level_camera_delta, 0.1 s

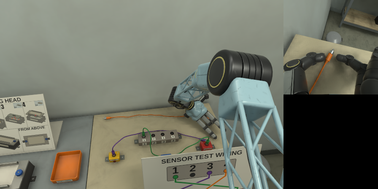R 344 856 673, 70 71 6, 23 -14 -96, 29, tips 0 -27 158, 30 125 157, 0 25 160, -30 122 159. Base. Camera 1719, -3 69 72, 100 4 0

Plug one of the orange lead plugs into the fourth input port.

R500504500500500500501t500500500i500501500m500499500r500503497
